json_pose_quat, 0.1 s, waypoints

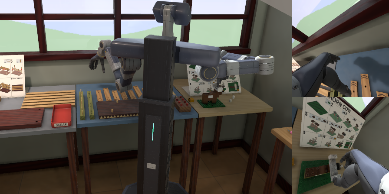R 493 -274 155, -2 0 -100, 99 -15 -2, 36, tips 15 12 124, 15 82 125, 6 43 74, -10 40 66, -21 39 60. L 433 580 167, 0 0 -100, -50 -87 0, 96, tips 15 12 123, 21 -106 124, 4 -106 125, -13 -107 122, -28 -104 102. Base. Camera -1363 -300 804, 88 25 -39, 29 -96 3
{"right": {"position": [0.493, -0.274, 0.155], "rotation": [0.006, -0.757, -0.653, 0.007], "gripper": 0.036, "thumb": [0.015, 0.012, 0.124], "index": [0.015, 0.082, 0.125], "middle": [0.006, 0.043, 0.074], "ring": [-0.010, 0.040, 0.066], "little": [-0.021, 0.039, 0.060]}, "left": {"position": [0.433, 0.580, 0.167], "rotation": [0.002, 0.966, -0.259, 0.001], "gripper": 0.096, "thumb": [0.015, 0.012, 0.123], "index": [0.021, -0.106, 0.124], "middle": [0.004, -0.106, 0.125], "ring": [-0.013, -0.107, 0.122], "little": [-0.028, -0.104, 0.102]}, "base": [0.000, 0.000, 0.000]}

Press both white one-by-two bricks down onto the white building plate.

{"right": {"position": [0.502, -0.269, 0.156], "rotation": [0.004, -0.610, -0.793, 0.003], "gripper": 0.040, "thumb": [0.015, 0.008, 0.124], "index": [0.015, 0.084, 0.125], "middle": [0.006, 0.044, 0.073], "ring": [-0.010, 0.041, 0.065]}, "left": {"position": [0.434, 0.581, 0.166]}, "base": [0.000, -0.001, 0.000]}
